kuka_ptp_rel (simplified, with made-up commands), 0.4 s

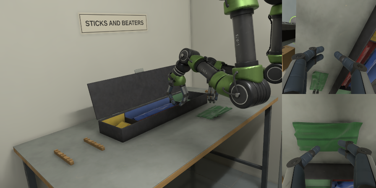R joints -10 -8 110 -40 -100 -96, 415 -235 890, 0 1 -100, -13 99 1, 46, tips 0 -32 146, 12 31 147, -12 31 146. L joints -18 -17 132 -19 -79 -153, 394 158 974, 0 0 -100, 98 21 0, 26, tips 0 22 146, 12 -21 147, -12 -21 147. Torso joints 716. Base. Camera -292 1021 1295, 72 -65 -24, -68 -73 -8

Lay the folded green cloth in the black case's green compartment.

R: PTP_REL {A1 0.70, A2 0.46, A3 -0.79, A4 -0.17, A5 -1.21, A6 1.94}
R: GRIP(45.2)
L: PTP_REL {A1 0.32, A2 0.06, A3 0.25, A4 0.12, A5 -0.30, A6 -0.15}
